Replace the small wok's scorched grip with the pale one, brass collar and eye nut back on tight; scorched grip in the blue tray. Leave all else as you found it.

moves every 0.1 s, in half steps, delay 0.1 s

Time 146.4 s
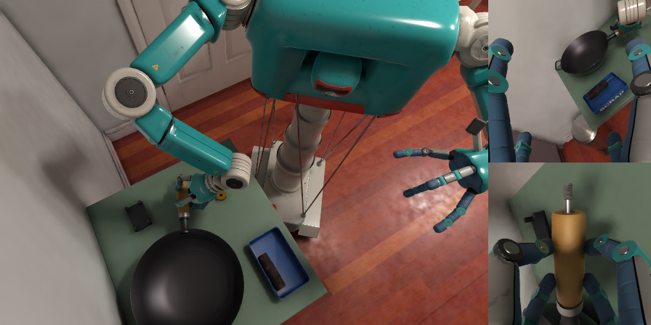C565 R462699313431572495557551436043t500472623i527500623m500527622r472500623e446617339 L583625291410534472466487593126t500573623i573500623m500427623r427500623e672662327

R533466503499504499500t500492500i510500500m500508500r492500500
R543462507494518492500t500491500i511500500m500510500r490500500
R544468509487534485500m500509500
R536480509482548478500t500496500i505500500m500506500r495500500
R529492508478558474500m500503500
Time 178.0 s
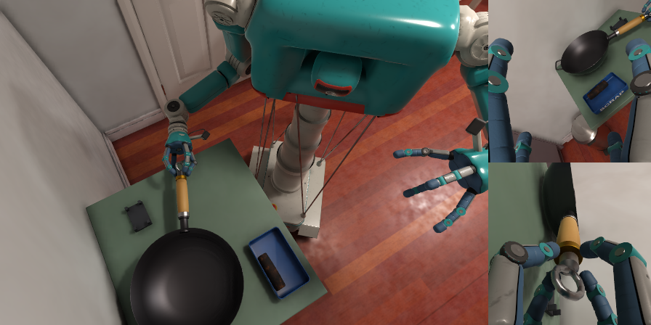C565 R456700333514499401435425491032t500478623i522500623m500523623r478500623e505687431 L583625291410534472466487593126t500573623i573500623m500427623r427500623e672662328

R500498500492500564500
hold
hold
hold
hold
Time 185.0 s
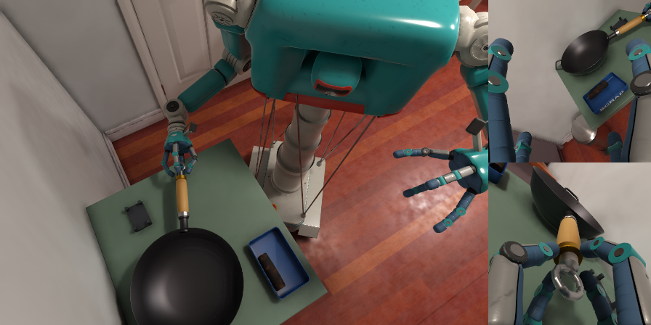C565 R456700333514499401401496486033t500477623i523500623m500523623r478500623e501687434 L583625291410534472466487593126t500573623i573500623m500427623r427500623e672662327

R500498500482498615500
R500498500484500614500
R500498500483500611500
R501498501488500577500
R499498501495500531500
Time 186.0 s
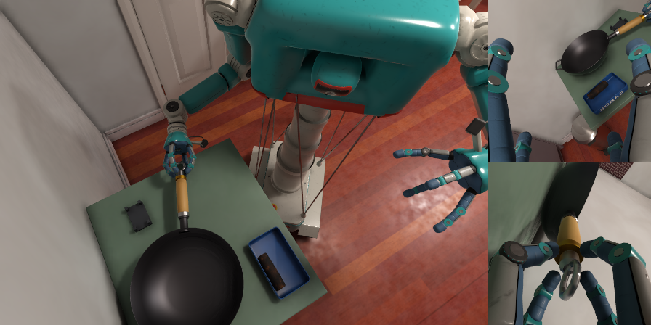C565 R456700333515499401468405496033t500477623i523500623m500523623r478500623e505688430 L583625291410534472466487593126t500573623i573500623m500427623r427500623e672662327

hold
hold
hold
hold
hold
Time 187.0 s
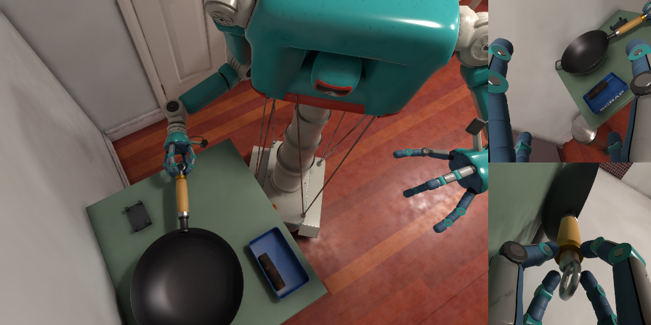C565 R456700333515499401468406496033t500477623i523500623m500523623r478500623e505688430 L583625291410534472466487593126t500573623i573500623m500427623r427500623e672662327

R501498499501500493500t500511500i488500500m500488500r511500500
R501498499502502486500t500511500m500488500r511500500
R500496500503500473500t500503499i493500497m500494497r506500498
R500496500509500437500t500510494i482500489m500483490r517500490
R500498500514500403500t500519487i472500479m500473480r527500480
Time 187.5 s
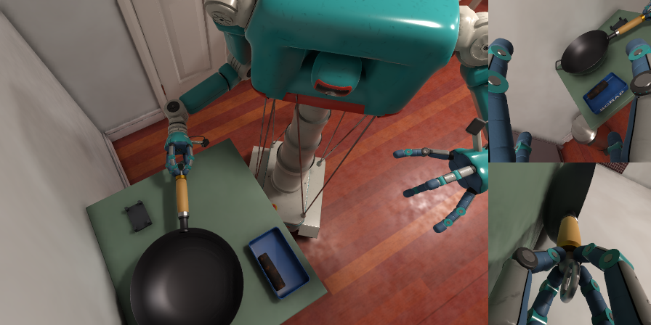C565 R456700333515499401452413494016t500485623i514500623m500514623r485500623e504688430 L583625291410534472466487593126t500573623i573500623m500427623r427500623e672662327

R501498501516500386500t500522485i469500476m500471478r531500476
R500498503516500383500t500524483i467500473m500469475r533500473
R500498503518500382500t500525482i465500471m500467473r534500471
R500498503518500382500
R500498503518500382500t500524482m500467472
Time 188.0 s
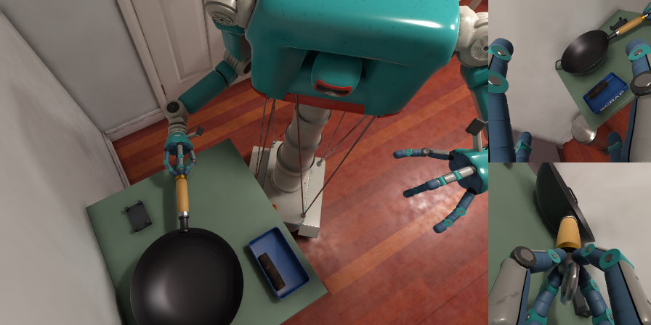C565 R456700332514499401401499486012t500487621i512500622m500512621r487500622e501687435 L583625291410534472466487593126t500573623i573500623m500427623r427500623e672662327

R500498503516500383500
R500496503516500383500
R500496503518500382500
R500496503518500382500
R500496503516500383500
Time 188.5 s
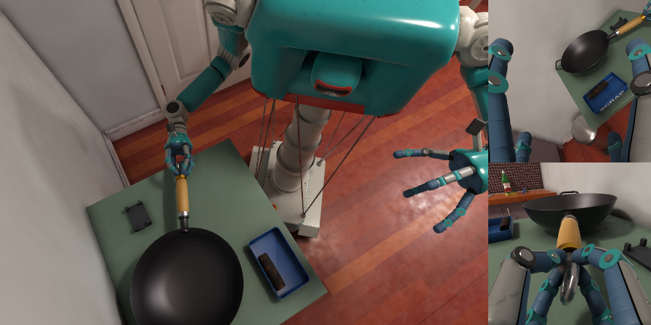C565 R456700332514500401453588493012t500487621i512500622m500512621r487500622e494685440 L583625291410534472466487593126t500573623i573500623m500427623r427500623e672662327

R500496503516500383500
R500496503516500381500
R500496503516500381500
R499496501516500383500
R499494501516500383500
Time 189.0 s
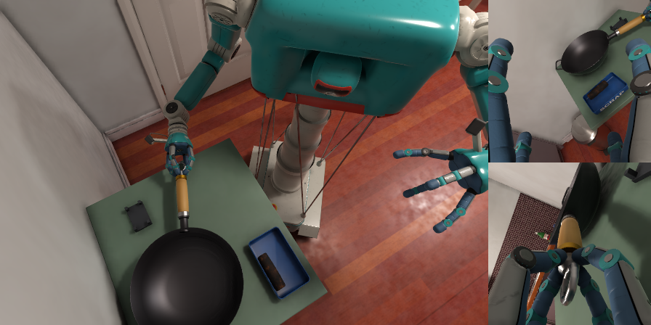C565 R456700332514499401556583507012t500487621i512500622m500512621r487500622e485681445 L583625291410534472466487593126t500573623i573500623m500427623r427500623e672662327

R501496501515500391500e451478520
R501496501511500430500
R500496503505500474500
hold
Ri466499470m500467473r534499470
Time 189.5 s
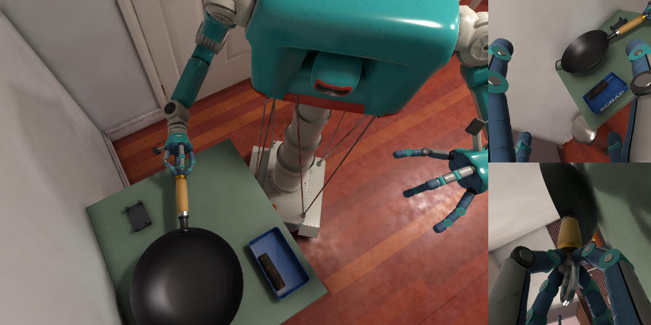C565 R456700332514500401594532513012t500487621i512500622m500512621r487500622e478678448 L583625291410534472466487593126t500573623i573500623m500427623r427500623e672662328

hold
hold
R500496503499500504500t500518489i473499482m500475483r526499482
R499496504497498509500t500505497i491500496m500492496r509500496
R497496506495498526500t500499500i501500500m500501500r499500500
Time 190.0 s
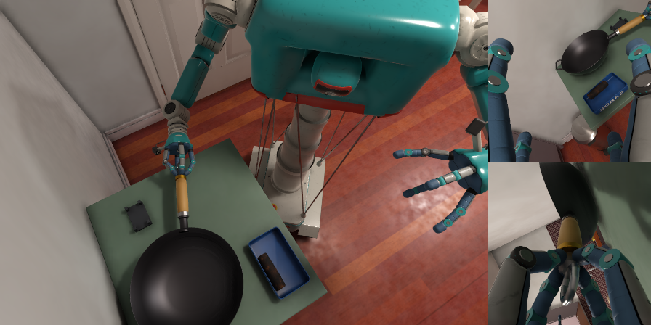C565 R456700332514500401593534513012t500487621i512500622m500512622r487500622e478678448 L583625291410534472466487593126t500573623i573500623m500427623r427500623e672662328

R497496506492500550500t500498500i502500500m500502500r498500500
R499496504487500578500t500497499i502500499m500503499r497500499
R500498503485500601500t500496500i504500499m500504499r495500500
R500498500483502611500t500494501i506500499m500506500r494500501
R500498500484502614500i506500500m500507501r494500501
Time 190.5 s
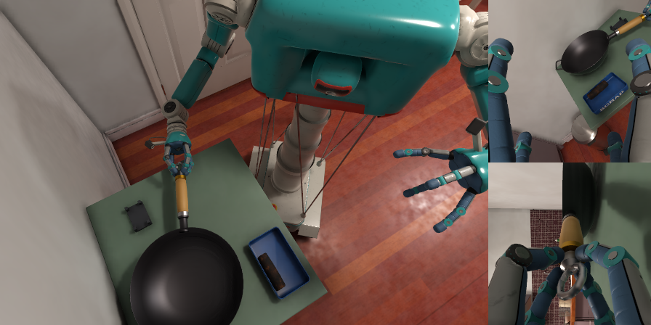C565 R456700333515499401553585507022t500482621i518500622m500517622r483500622e486682445 L583625291410534472466487593126t500573623i573500623m500427623r427500623e672662328

R500498500484500614500i504500501m500505501r496500501
R500498500482500615500t500498501m500502501
R500498500482500612500
R500500500482500612500r499500500
R500498500484500614500
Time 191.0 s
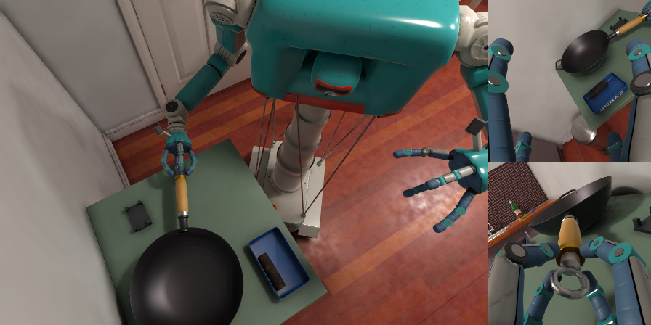C565 R456700333514499401453588493032t500478623i523500623m500523623r478500623e496685439 L583625291410534472466487593126t500573623i573500623m500427623r427500623e672662328

R500498500484500614500
R501498501482500615500
R500498500482500612500
R500498500482500612500
R499498501484500614500
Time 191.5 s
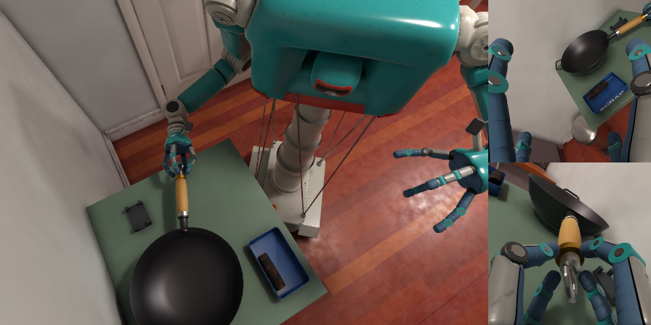C565 R456700333514499401402512486032t500478623i523500623m500523623r478500623e501687434 L583625291410534472466487593126t500573623i573500623m500427623r427500623e672662328

R499498501484500614500
R500496500484500614500
R500498500482500615500
R501498501485500607500
R500498500489500567500
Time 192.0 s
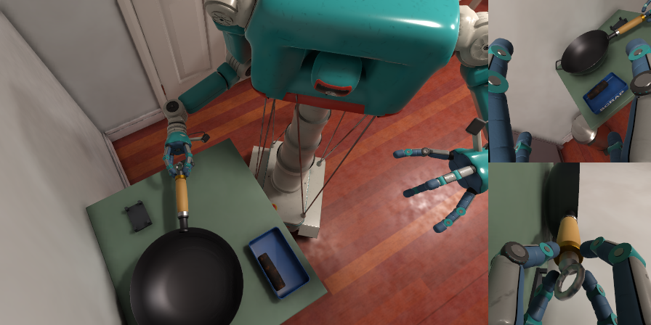C565 R456700333515499401441419492032t500478623i523500623m500523623r478500623e504688430 L583625291410534472466487593126t500573623i573500623m500427623r427500623e672662328

R500496500495500526500
hold
hold
hold
hold
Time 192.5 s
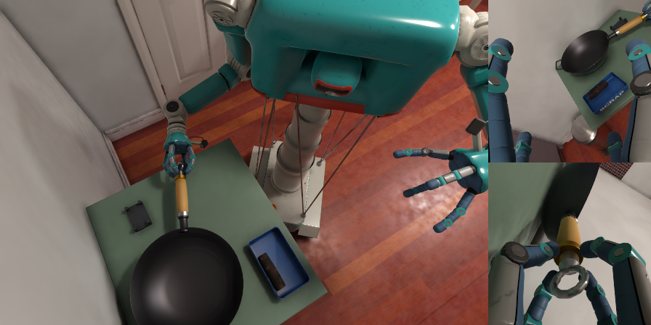C565 R456700333514499401468405496032t500478623i523500623m500523623r478500623e505688429 L583625291410534472466487593126t500573623i573500623m500427623r427500623e672662328

hold
hold
hold
hold
hold
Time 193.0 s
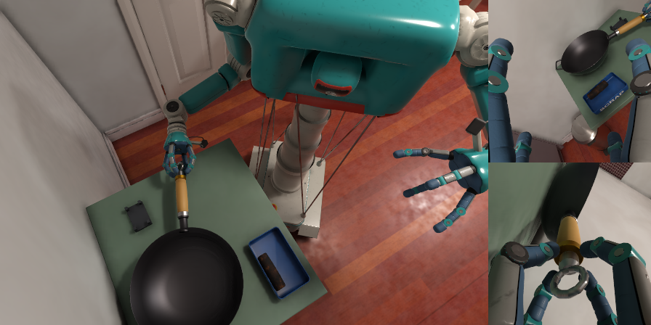C565 R456700333514499401468405496032t500478623i523500623m500523623r478500623e505688429 L583625291410534472466487593126t500573623i573500623m500427623r427500623e672662328

hold
hold
hold
hold
R500498500501500496500t500504500i496500500m500496500r503500500
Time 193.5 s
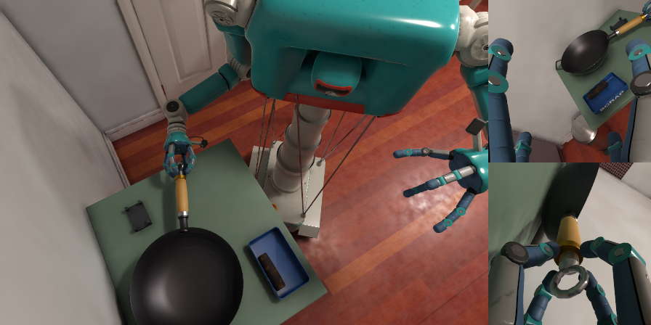C565 R456700333515499401468405496032t500478623i523500623m500523623r478500623e505688429 L583625291410534472466487593126t500573623i573500623m500427623r427500623e672662328

R500498500503500491500t500512500i488500500m500488500r511500500
R500498500502500486500i488500500
R500498500503500473500t500503499i495500498m500495498r504500499
R500496500508500439500t500511493i484500490m500484490r515500491
R501496499513500405500t500517488i476500483m500476483r523500484
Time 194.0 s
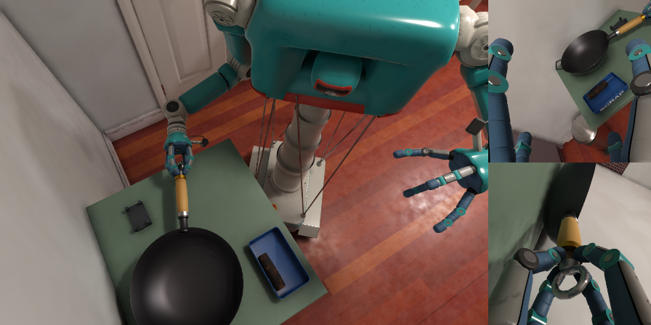C565 R456700333515500401457410494016t500485624i515500624m500515624r485500623e505688430 L583625291410534472466487593126t500573623i573500623m500427623r427500623e672662328

R500498500516500386500t500521486i472500480m500473481r527500481
R500498503518500382500t500521485i472500479m500472479r528500479
R500498503518500382500t500518489i476500484m500476484r524500484
R500498503518500382500t500519488i474500482m500474482r526500482
R500498503518500382500t500522485i471500478m500471478r529500478
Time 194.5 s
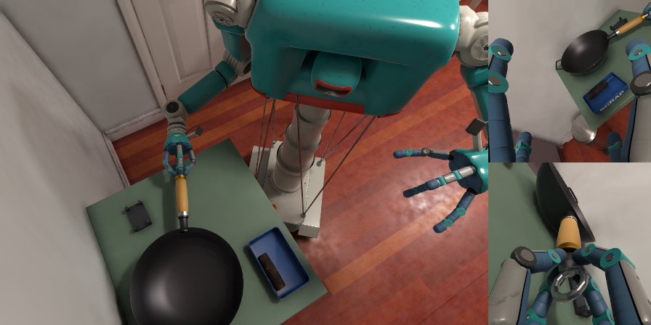C565 R456700332515499401402488486013t500487622i513500621m500513621r487500621e501687433 L583625291410534472466487593126t500573623i573500623m500427623r427500623e672662328

R500498503518500385500t500519488i474500482m500474482r526500482
R500498503516500383500i475500483m500475483r525500483
R500496503518500382500t500520486i473500480m500472480r527500480
R499496501518500382500t500523484i470500476m500469476r531500476
R500496500518500382500t500525481i467500472m500467472r533500472
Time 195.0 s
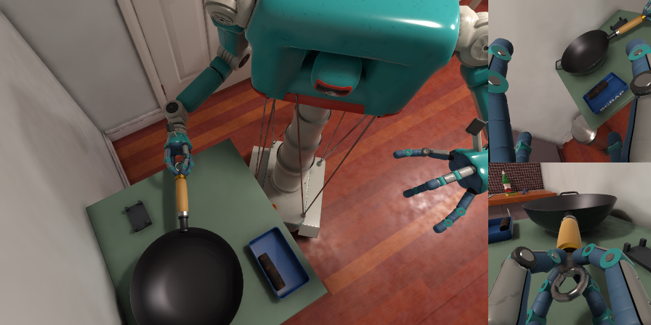C565 R456700332514500401453588493013t500487622i513500621m500513621r487500621e494685440 L583625291410534472466487593126t500573623i573500623m500427623r427500623e672662328

R501496501516500383500t500523484i469499476m500469476r531499476
R501496501516500383500t500517489i476499484m500476484r524499484
R500496500518500382500i476499484r524499484
R500496500518500382500i476499484r524499484
R501496501516500383500i476499484r524499484
